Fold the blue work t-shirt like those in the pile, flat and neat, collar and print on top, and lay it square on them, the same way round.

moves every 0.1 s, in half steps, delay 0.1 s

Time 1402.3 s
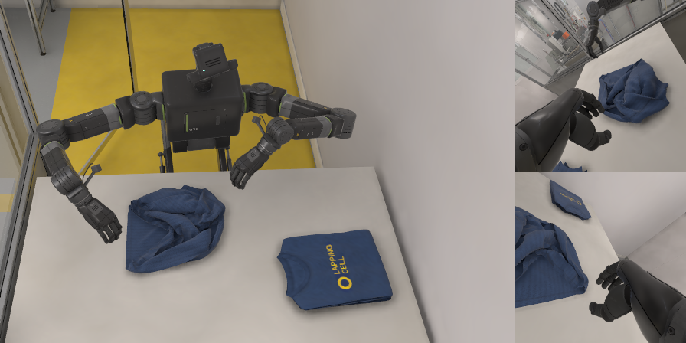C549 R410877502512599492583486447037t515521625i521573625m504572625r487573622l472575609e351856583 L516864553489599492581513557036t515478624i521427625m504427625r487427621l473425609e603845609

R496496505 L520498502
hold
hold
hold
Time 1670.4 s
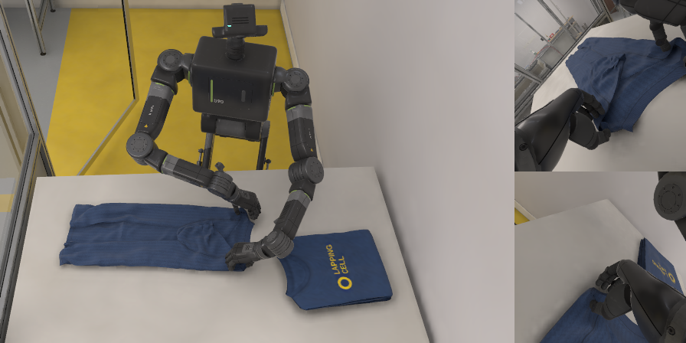C549 R520909551497600499597504523029t515525625i521569626m504569625r487570622l472572609e429856575 L518908497495600501597505476030t515476624i521431625m504430625r487430622l472429609e570858558

R499500502
hold
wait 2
R499502502 L499502502
R499504502 L499504502
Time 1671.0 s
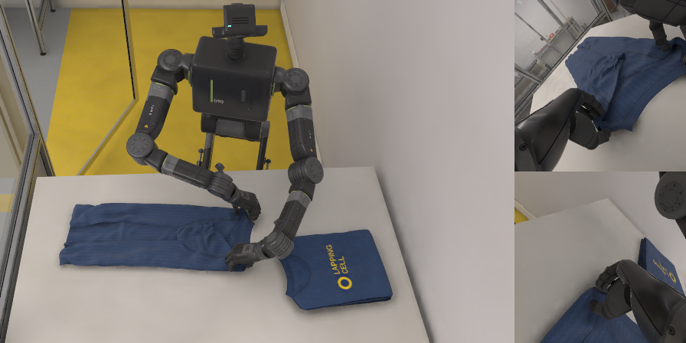C549 R520909550497600499597503523029t515525625i521569626m504569625r487570622l472572609e429856575 L519909496495600501597505476030t515476624i521431625m504430625r487430622l472429609e570858558

R499506502 L498506503
R499504502 L498506503
R498504503 L498506503
R498504503 L498506503
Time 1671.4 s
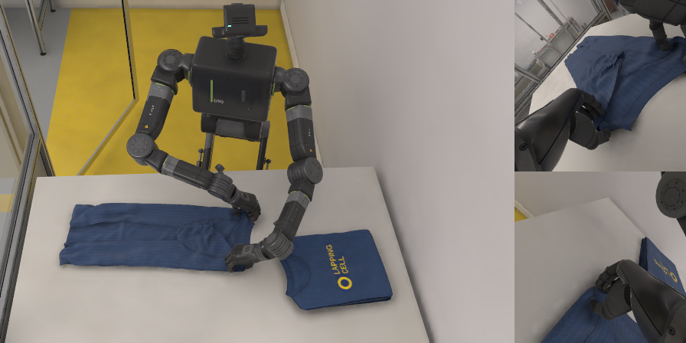C549 R520910550497600499597503523029t515525625i521569626m504569625r487570622l472572609e429857575 L518911496495600501597505476030t515476624i521431625m504430625r487430622l472429609e569858559

R497506500 L499506504
R497508500t500499500 L500508503m500500501
hold
R499506502
